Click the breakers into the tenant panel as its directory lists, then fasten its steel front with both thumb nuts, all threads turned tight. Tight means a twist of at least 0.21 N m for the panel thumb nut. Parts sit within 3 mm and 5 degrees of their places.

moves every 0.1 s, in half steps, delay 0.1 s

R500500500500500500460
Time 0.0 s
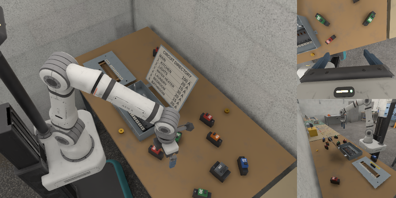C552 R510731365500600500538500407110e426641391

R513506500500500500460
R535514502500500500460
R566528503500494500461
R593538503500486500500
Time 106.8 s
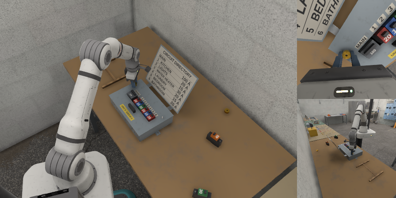C552 R471774492500600500453500412025e447655425

R498500501500624500500
R498500501500624500500
R498500501500624500500
R498500501500616500500
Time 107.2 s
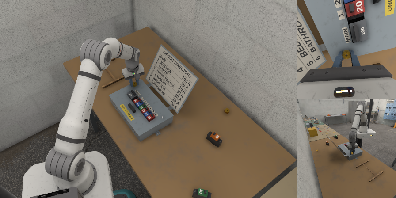C552 R471774492500600500402500482025e447655425

R498500501500574500500
hold
R499500502500504500500
hold
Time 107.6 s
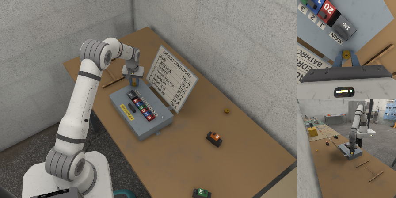C552 R471774492500600500401500515025e447656425

R499500502500500500510
R499500502500500500509
hold
hold
R501498498500490500500
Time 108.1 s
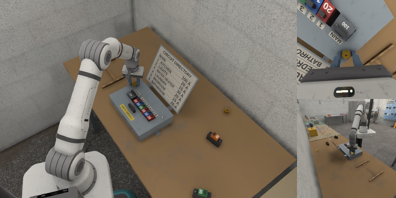C552 R471775492500600500401500515034e447656425

R501498498500452500500
R500500500500410500500
R500500500500386500500
R500500500500382500500
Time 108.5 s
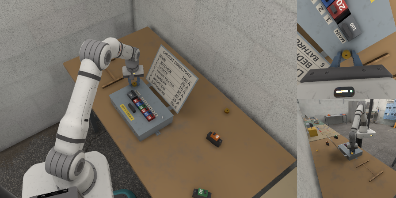C552 R471774492500600500404500472034e447656425

R498500499500382500500
R498500499500382500500
R500500500499382502500
R502500501499382502500
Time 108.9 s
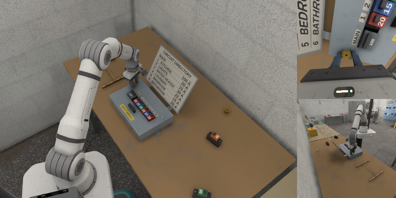C552 R470775492500600500459500409034e447656425

R501500498502382501500
R501498498502382501500
R500498500500382500500
R500500500500382500500
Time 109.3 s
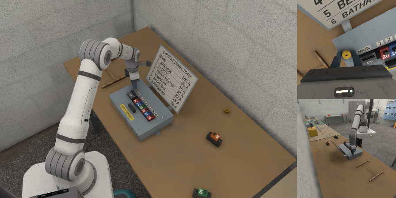C552 R471774492499600500542501409034e447655425

R500500500500382500500
R500500500500382500500
R500500500500380500500
R500500500500380500500
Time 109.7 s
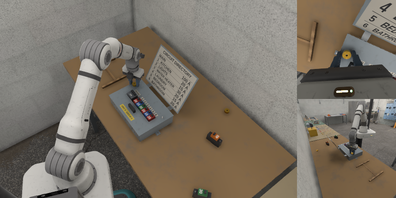C552 R471775492499600500596501473034e447656425

R500498500500382500500
R501498498502382501500
R500500500502382501500
R500500500501382498500
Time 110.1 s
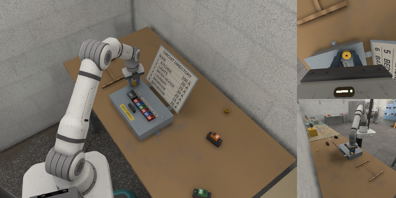C552 R471774492499600500583501555034e447655425

R500500500501382498500
R498500499500390500483
R501500498500430500500
R500500500500472500500
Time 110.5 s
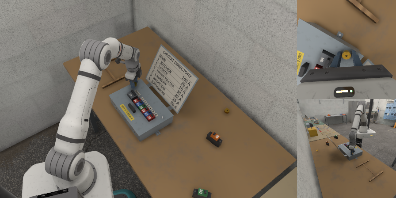C552 R471775492499600500518500598034e447656425

hold
hold
hold
R500498500500510500500
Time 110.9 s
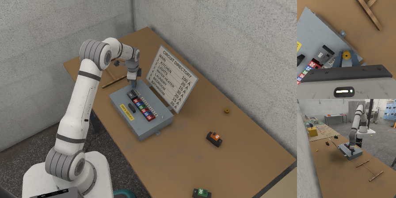C552 R471775492500600500513500599025e447656425

R500498500500550500490
R500498500500594500500
R500498500500616500500
R500498500500620500500
